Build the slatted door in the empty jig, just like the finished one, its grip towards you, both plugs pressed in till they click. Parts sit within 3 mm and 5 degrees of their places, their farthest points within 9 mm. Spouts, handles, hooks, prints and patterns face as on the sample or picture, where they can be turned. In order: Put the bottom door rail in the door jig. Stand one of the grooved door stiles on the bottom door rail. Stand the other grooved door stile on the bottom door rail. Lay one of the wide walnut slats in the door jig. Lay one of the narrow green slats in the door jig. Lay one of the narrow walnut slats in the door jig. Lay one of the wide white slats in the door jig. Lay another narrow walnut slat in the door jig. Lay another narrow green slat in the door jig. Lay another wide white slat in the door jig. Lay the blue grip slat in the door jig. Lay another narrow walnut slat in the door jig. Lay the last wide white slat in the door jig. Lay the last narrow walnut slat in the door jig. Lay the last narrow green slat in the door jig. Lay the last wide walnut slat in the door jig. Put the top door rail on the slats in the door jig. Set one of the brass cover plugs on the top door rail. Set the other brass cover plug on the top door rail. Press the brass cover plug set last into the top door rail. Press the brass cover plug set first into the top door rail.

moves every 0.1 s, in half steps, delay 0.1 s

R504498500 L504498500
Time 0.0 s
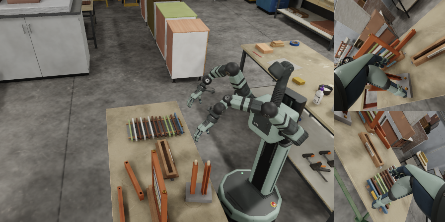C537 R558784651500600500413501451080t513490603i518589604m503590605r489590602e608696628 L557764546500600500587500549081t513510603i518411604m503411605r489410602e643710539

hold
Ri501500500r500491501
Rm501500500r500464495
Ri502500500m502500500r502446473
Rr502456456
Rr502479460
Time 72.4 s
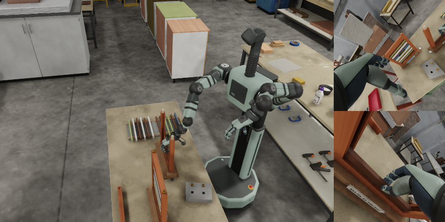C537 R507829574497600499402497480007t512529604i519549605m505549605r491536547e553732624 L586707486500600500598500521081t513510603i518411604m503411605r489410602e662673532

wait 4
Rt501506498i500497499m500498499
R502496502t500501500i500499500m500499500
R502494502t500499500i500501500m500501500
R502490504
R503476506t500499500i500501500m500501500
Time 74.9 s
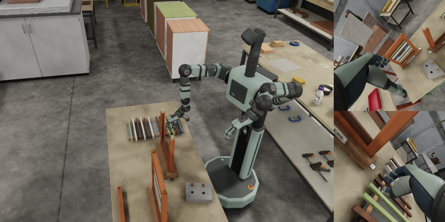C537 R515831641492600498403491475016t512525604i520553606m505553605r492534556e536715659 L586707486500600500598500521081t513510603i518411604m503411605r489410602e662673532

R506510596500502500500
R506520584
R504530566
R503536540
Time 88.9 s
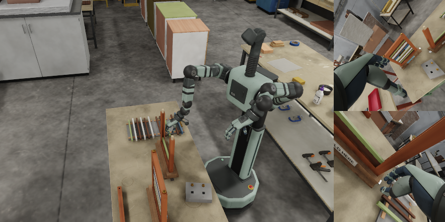C537 R514824619498600500403498478016t512525605i520554605m506554605r492534555e543709642 L586707486500600500598500521081t513510603i518411604m503411605r489410602e662673532

R453522592
R451522591500500500500
R451520591
R453516591500498500500
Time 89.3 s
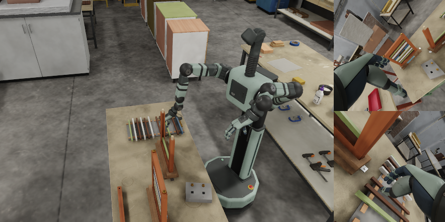C537 R504829639499600500402499479016t512525605i520554605m506554605r492534555e537712654 L586707486500600500598500521081t513510603i518411604m503411605r489410602e662673532

R457518588
R463526575500498502500
R471534560500498502500
R486536534500498500500
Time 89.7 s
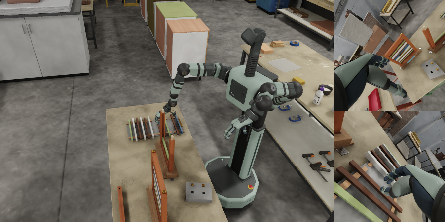C537 R493835658498600500403499477016t512525605i520554605m506554605r492534555e534718665 L586707487500600500598500521081t513510603i518411604m503411605r489410602e662673532

R496532513
R500518502
hold
hold
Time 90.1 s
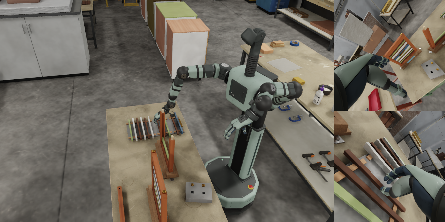C537 R492841661499600500403499477016t512525605i520554605m506554605r492534555e534725667 L586707486500600500598500521081t513510603i518411604m503411605r489410602e662673532

hold
hold
R502500500
hold
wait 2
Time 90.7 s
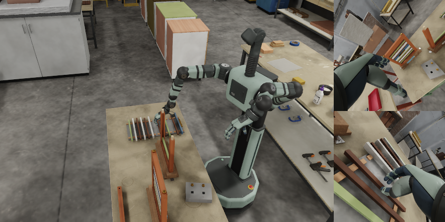C537 R492841661499600500403499477016t512525605i520554605m506554605r492534555e534725667 L586707486500600500598500521081t513510603i518411604m503411605r489410602e662673532

hold
hold
R502498500
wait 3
R502506500
R500514500
R500518500
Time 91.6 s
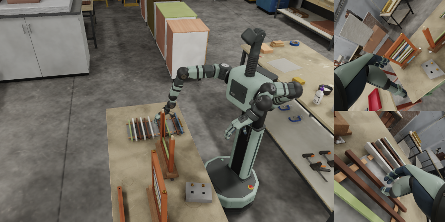C537 R492841661499600500403499477016t512525605i520554605m506554605r492534555e534726667 L586707486500600500598500521081t513510603i518411604m503411605r489410602e662673532

R502518502
R502516502
R502512500
R502506500
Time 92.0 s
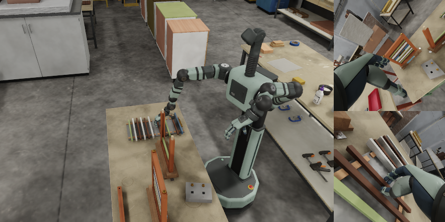C537 R492846661499600500403499477016t512525605i520554605m506554605r492534555e534730667 L586707486500600500598500521081t513510603i518411604m503411605r489410602e662673532

R502502502
hold
Rt500502500i500498500m500499500
Rt500505500i500495500m500496500
hold
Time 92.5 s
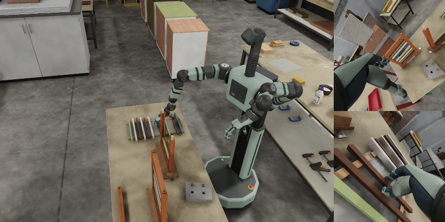C537 R492847661499600500403499477015t512525604i520553605m506553605r492534555e534731667 L586707486500600500598500521081t513510603i518411604m503411605r489410602e662673532

Rt500505500i500495500m500495500
Rt501500500i500499500m500495500
Rt501505498i500497499m499499499
Rt501510497i499495498m499497498r500500498
Rt501515495i499493497m499496497
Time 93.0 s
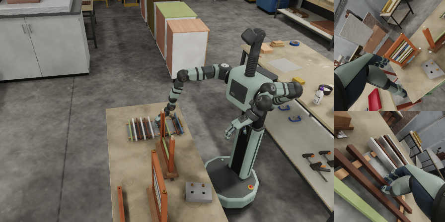C537 R492847661499600500403499477009t513528605i520550606m505550605r492534555e534731667 L586707486500600500598500521081t513510603i518411604m503411605r489410602e662673532

Rt501513496m500495498r500500497
Rt501513496m500494498
Rr500500498
Rr500500498
hold
R500494500r500500498
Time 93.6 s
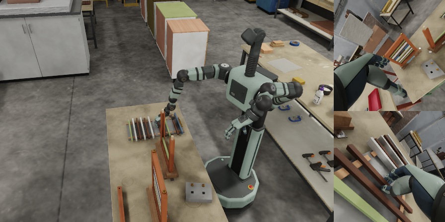C537 R492847661499600500403499477007t512529604i520549605m505550605r492534551e534731667 L586707486500600500598500521081t513510603i518411604m503411605r489410602e662673532

R502478500
R502456500r500501498
R505438495500502498500
R512432486500506496500
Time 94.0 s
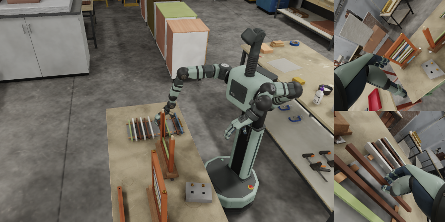C537 R492842661499600500403499477007t512529604i520549605m506550605r492534549e534726667 L586707486500600500598500521081t513510603i518411604m503411605r489410602e662673532

R526442467501510494500m499494497r500501499
R537456445503516490500
R548464430502520488500
R553462421502522486500
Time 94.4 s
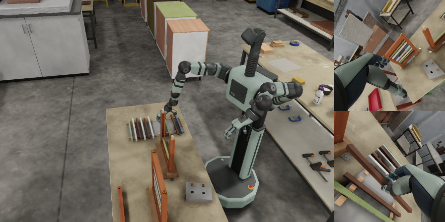C537 R497829654504600501401504485007t512529604i520549605m505549605r492535548e535712663 L586707487500600500598500521081t513510603i518411604m503411605r489410602e662673532

R551454421502520488500
R547446422501514490500
R541438424501506494500
R536432429501502496500
